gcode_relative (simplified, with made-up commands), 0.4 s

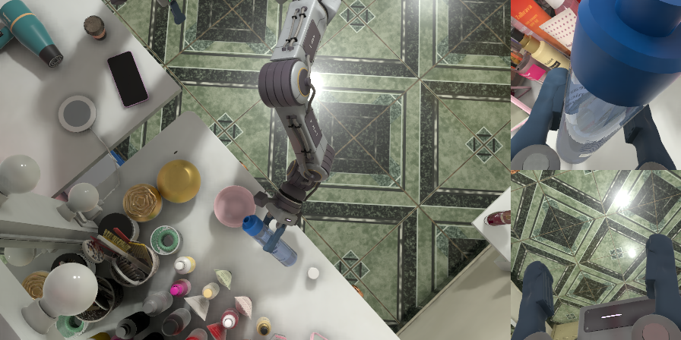R 308 45 321, 0 0 -100, 0 -100 0, 72. L 457 547 115, 88 32 -34, -6 -65 -76, 39. Base. Camera 496 557 1378, -10 -12 -99, -77 64 0

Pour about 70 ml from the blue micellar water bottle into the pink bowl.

T2 G91 G1 X-2.1 Y-8.8 Z-13.6 A9.0 B3.7 C-3.3 S37.5
